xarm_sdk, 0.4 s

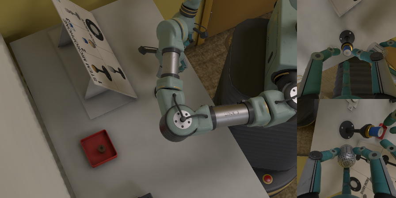R 424 -23 140, 21 49 -85, 85 33 41, 35, tips 0 -25 145, 22 13 146, -23 13 145. L 430 87 187, 0 1 -100, 54 -84 0, 36, tips 0 25 146, 23 -13 146, -23 -13 146. Base. Camera 403 880 1687, 5 -41 -91, -99 -14 1
right.set_servo_cartesian([423.6, -22.9, 139.6, 154.3, -20.2, 120.8])
right.set_gripper_position(211)
right.move_thumb(0.0, -25.2, 145.1)
right.move_index(22.2, 12.8, 145.8)
right.move_middle(-22.5, 13.3, 145.4)
left.set_servo_cartesian([430.2, 86.7, 187.4, -179.7, -0.2, 32.7])
left.set_gripper_position(215)
left.move_thumb(0.0, 25.1, 145.9)
left.move_index(22.8, -13.4, 146.0)
left.move_middle(-22.8, -13.3, 145.8)
base.move(0.0, 0.0, 0.0)

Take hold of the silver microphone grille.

right.set_servo_cartesian([427.7, 30.8, 198.5, 168.7, -7.0, 124.9])
right.set_gripper_position(123)
right.move_thumb(-1.0, 6.4, 126.5)
right.move_index(-14.2, -7.9, 120.7)
right.move_middle(16.2, -11.0, 114.4)
left.set_servo_cartesian([443.8, 178.1, 209.6, -179.7, -0.1, 32.7])
left.set_gripper_position(222)
left.move_thumb(0.0, 26.1, 146.2)
left.move_index(23.2, -13.6, 146.0)
left.move_middle(-23.2, -13.3, 146.8)
base.move(-0.1, -0.1, 0.0)
